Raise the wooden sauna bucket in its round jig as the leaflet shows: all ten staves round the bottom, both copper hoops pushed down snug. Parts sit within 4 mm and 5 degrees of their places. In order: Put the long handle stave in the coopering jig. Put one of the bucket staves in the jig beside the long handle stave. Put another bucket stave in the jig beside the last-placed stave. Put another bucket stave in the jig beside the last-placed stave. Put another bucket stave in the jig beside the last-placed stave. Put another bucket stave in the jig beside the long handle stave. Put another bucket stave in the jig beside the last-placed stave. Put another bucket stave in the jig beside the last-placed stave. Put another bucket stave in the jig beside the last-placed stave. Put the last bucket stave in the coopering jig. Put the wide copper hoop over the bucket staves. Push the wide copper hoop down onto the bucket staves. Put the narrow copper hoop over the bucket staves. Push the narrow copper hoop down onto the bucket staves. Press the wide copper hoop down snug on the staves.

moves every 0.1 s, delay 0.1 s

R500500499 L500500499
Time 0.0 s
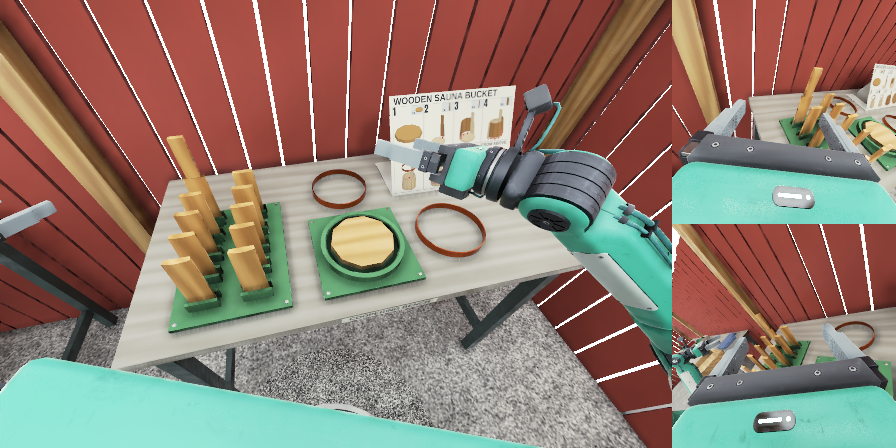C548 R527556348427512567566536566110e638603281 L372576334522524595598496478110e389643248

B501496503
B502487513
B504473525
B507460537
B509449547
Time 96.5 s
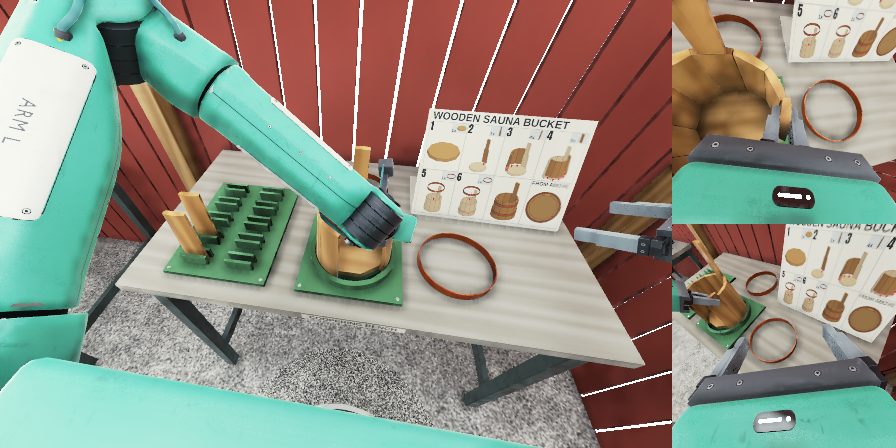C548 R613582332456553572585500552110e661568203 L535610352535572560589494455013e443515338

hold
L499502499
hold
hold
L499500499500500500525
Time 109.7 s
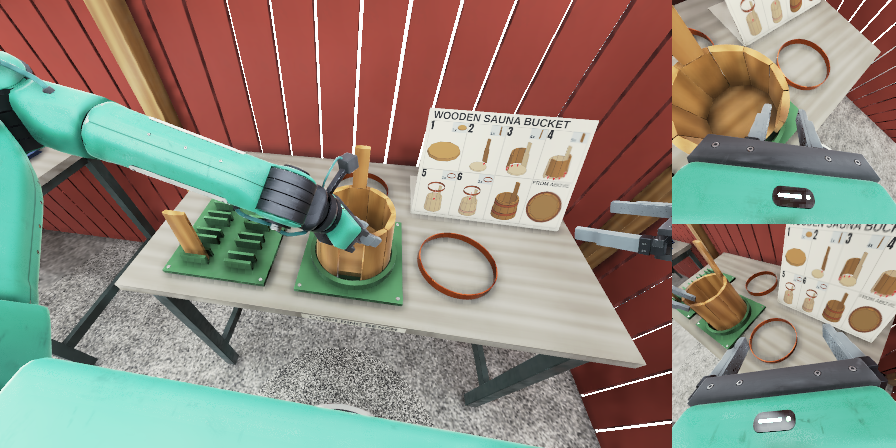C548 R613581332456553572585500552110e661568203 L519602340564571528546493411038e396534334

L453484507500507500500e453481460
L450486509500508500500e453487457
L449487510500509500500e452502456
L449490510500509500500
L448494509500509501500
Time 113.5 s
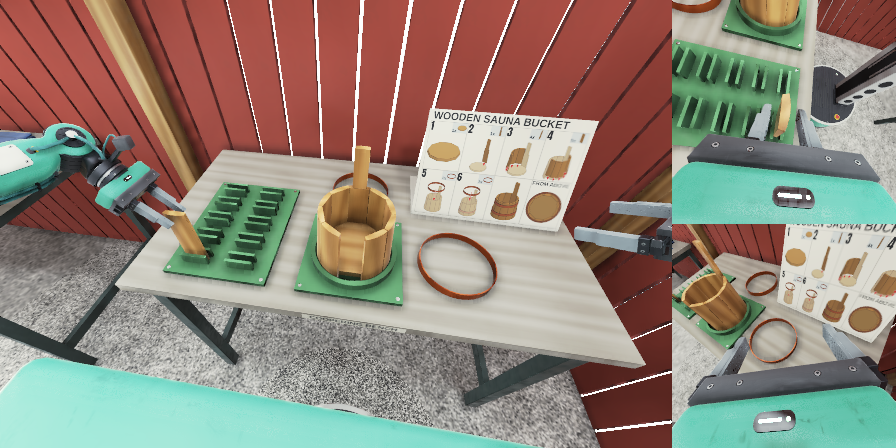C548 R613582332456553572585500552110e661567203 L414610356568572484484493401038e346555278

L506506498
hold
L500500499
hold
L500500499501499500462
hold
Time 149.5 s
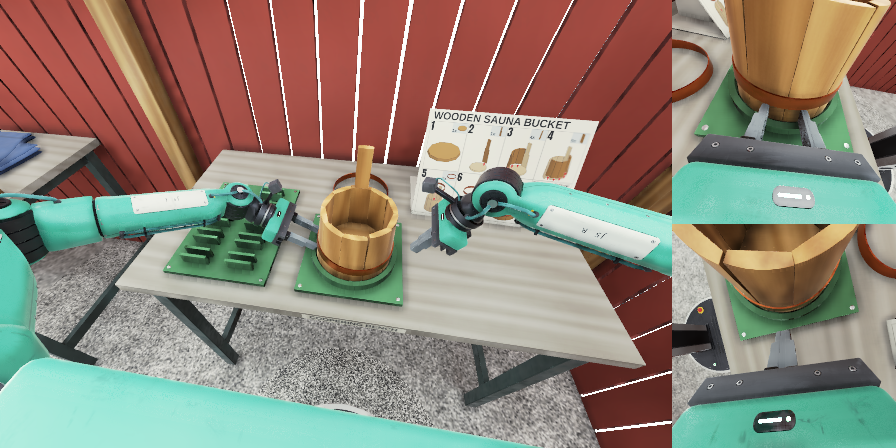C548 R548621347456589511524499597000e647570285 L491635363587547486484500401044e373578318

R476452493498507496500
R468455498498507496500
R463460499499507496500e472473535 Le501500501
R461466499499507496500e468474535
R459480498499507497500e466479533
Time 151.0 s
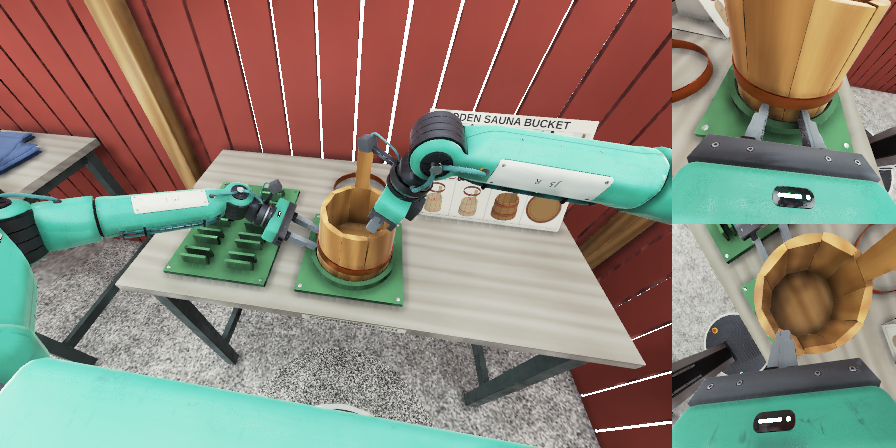C548 R520600342470594516545499589000e626555308 L491635363587547486484500401044e373578317

R500504499
R500504499
R500505499
R500507499
R500508499
R500509500
R500510500
R500512500
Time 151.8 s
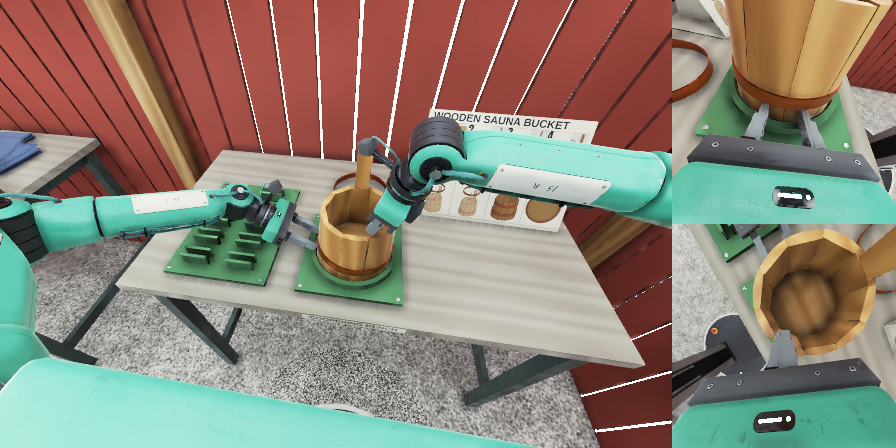C548 R520602342469594516545499589000e626556309 L491635363587547486484500401044e373578318

R500513500
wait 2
R501510500 L502500499
R501508501 L502502499
R501505501 L502503499
R501503501 L502503499
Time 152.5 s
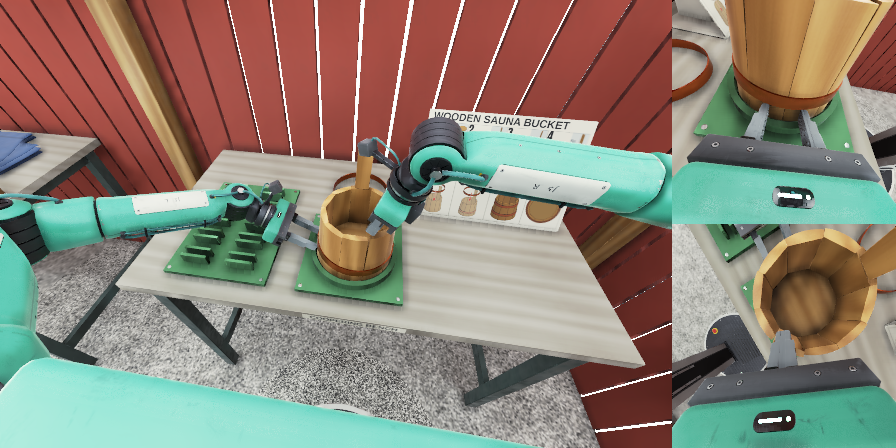C548 R520602342469594516545500589000e626556309 L491635363587547486484500401044e373578318

R501500501 L502503499
R500498500 L502503499
R500496499500500500500 L500503499
R500494499 L499502499
R501494499 L497501499
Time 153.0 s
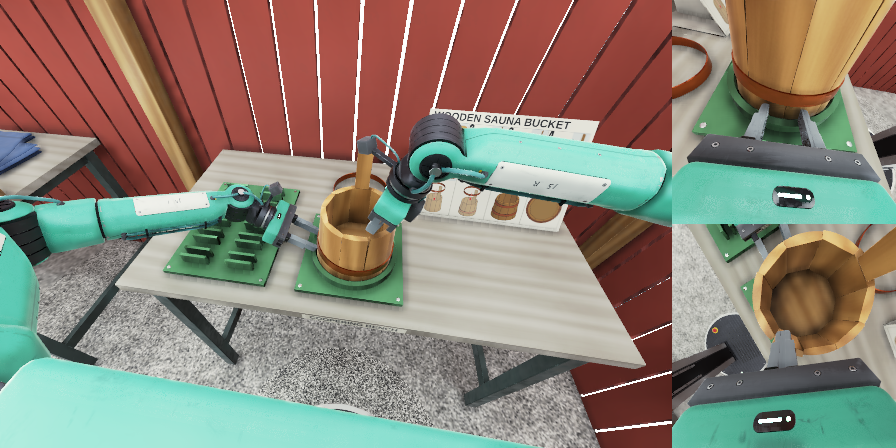C548 R520601342470594515545500589000e626556308 L491637363587547486484500401044e373579317

R500494499 L494500500
R500494499 L493500500
R500494499 L494500500
hold
hold
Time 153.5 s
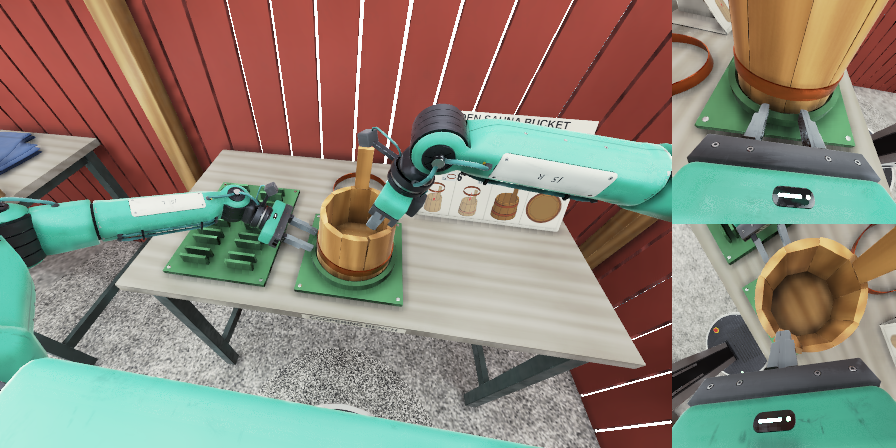C548 R520598342470594516545500589000e626554308 L488637363587547486484500401044e372579316

hold
hold
R500500499500500500540 L499500499
R500500499500500500540
R500500499500500500536
hold
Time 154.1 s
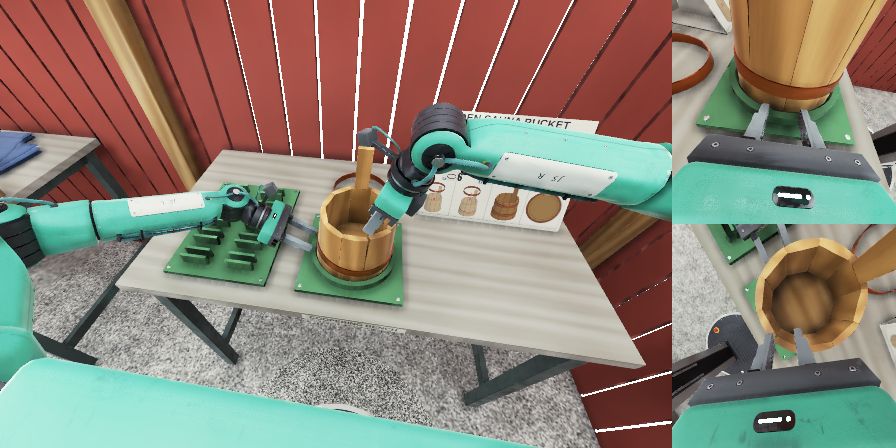C548 R520598342470594515545500589040e626554309 L488637363587547486484500401044e371579316

R502500499
R510496497500501500500
R520495494
R530504492501502501500 L501500499
R536518492501503501500e531511472
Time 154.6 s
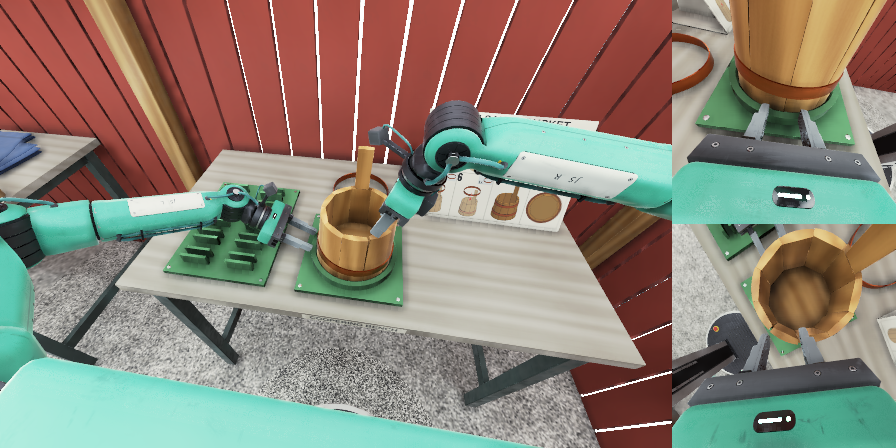C548 R525596341470594516546500589043e629554306 L488637363587547486484500401044e371579316

R533533493501504501500e528516472 Le501500501
R526543497501504501500e521522477
R516547502500503501500e512523486
R509545507500503501500
R502539509501503500500
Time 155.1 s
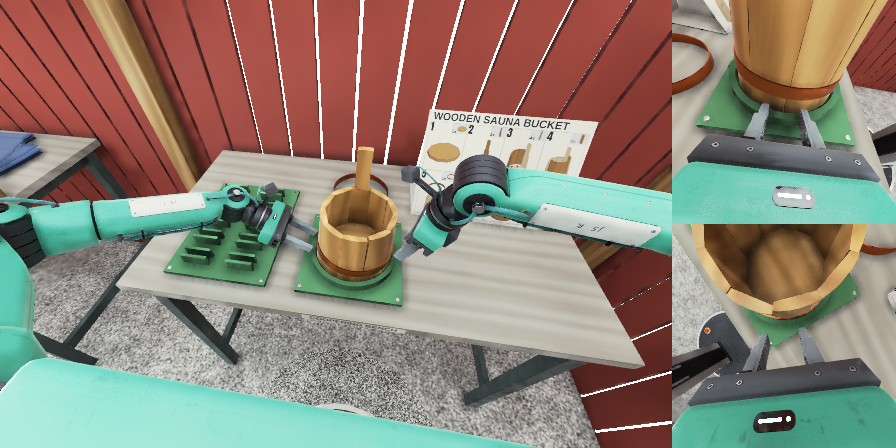C548 R538616341469593519552500586043e641562294 L488637363587547486484500401044e371578316

R498531508501503500500
R497520505
R498510502
R499503500
hold
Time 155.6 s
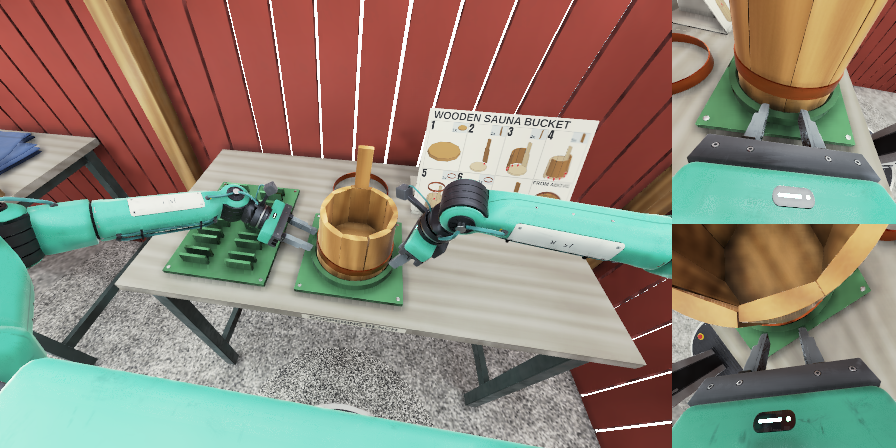C548 R538627344469593520554500584043e640570294 L488637363587547486484500401044e371579316

hold
R499505499501500502500
R498511500503500505500
R499514500504500506500
R499513500504500505500
R498513500503500505500
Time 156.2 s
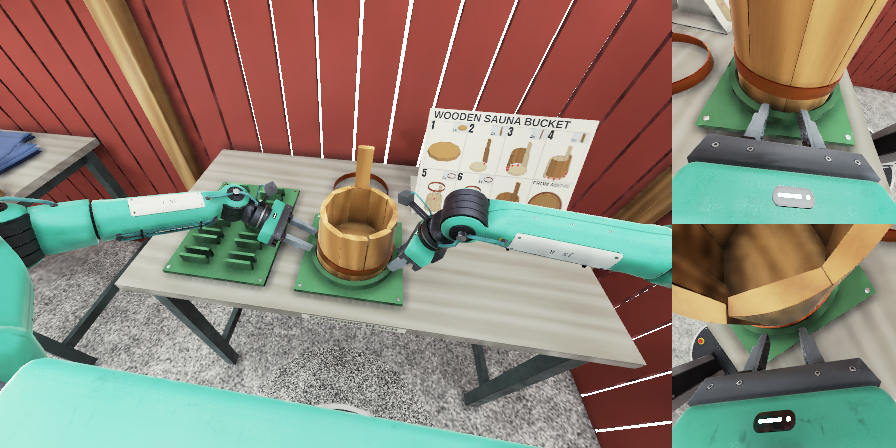C548 R537631344463590524554500584043e641574291 L488637363587547486484500401044e371579316

R498513500503500505500
R498511500
R498509500501500502500
R497506501
R497504501
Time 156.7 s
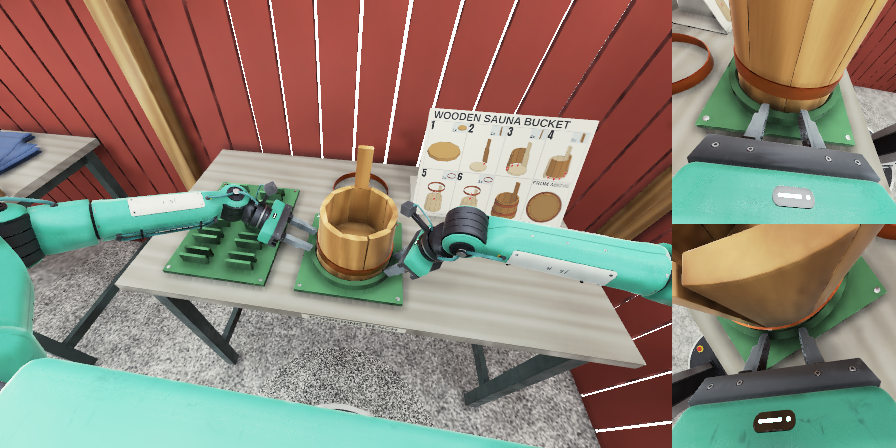C548 R536637345458587527554500584043e642578289 L488637363587547486484500401044e371579316

R496502502
R495502502
R495501503
R494501503
R494500503
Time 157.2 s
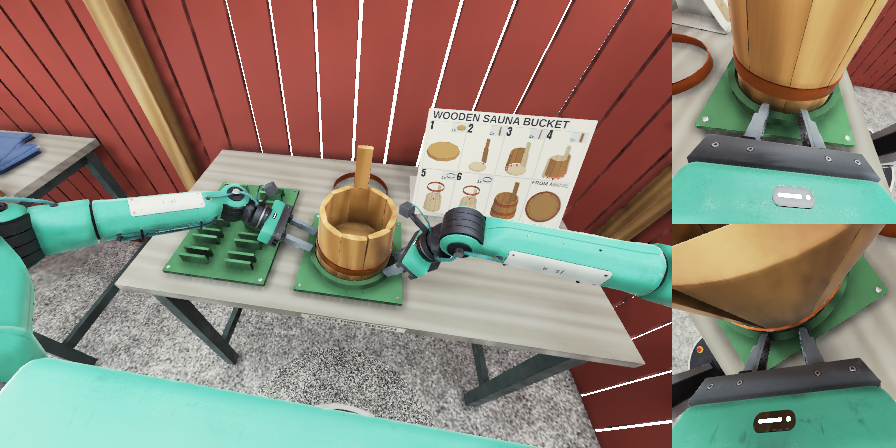C548 R536637345459587527555500584043e641579290 L488637363587547486484500401044e371579316

R494499503
R494498502
R495497502
R496497501
R496496501
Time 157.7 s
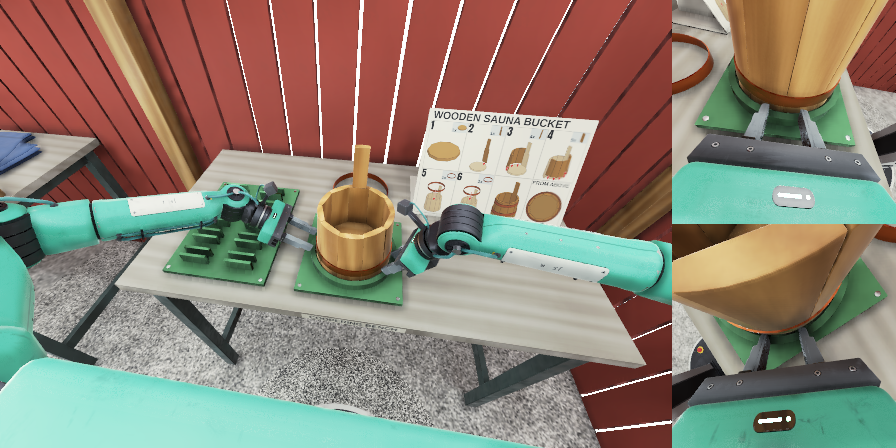C548 R535636346459587526555500584043e641578291 L488637363587547486484500401044e371579316

R496495501501500501500
hold
R496496501
hold
L500500499500500501500
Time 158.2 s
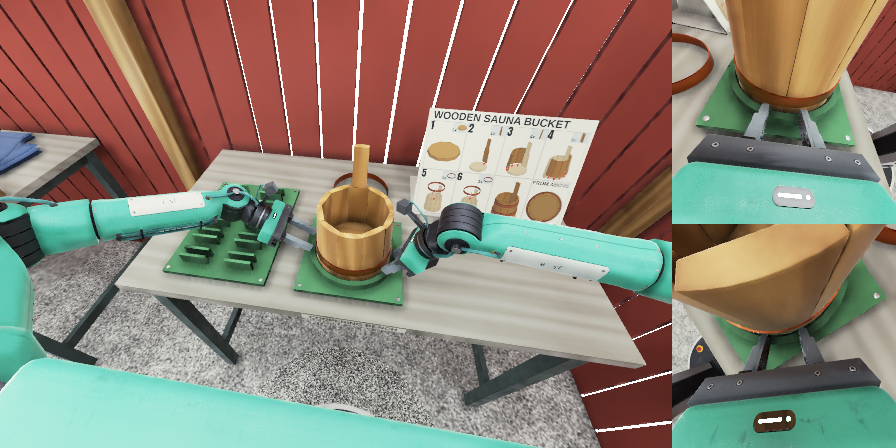C548 R535636346459587526554500584043e640578291 L488637363587547486484500401044e371579316

R497497500e500497501 L500501499501500507500e503484507
R498498500 L500500499502500514500
R499498499 L499499500503500518500
R500499499 L499500499503500518500
R501499499 L499499499503500518500
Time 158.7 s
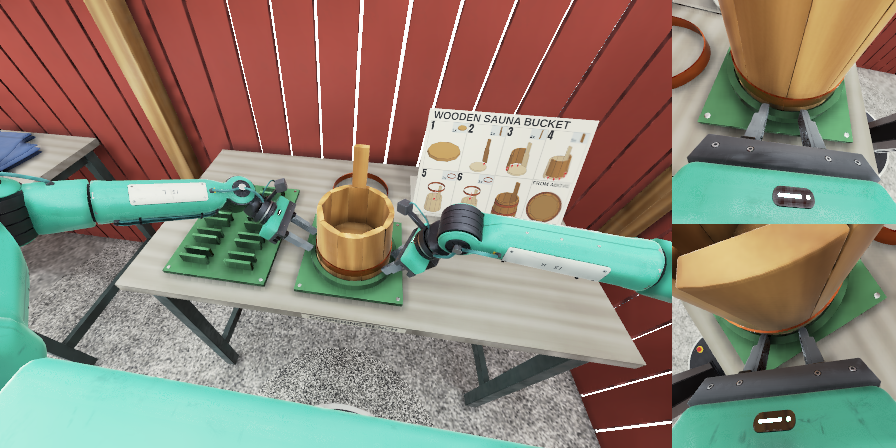C548 R535636346459587527554500584043e641577291 L488637363576564488484500401044e373569320

R501500498 L499499500503500518500
R502501498 L499499499503500519500
L499499499503500518500
R501502499 L499500499502500513500e518475512
R500503499 L500503500501500507500
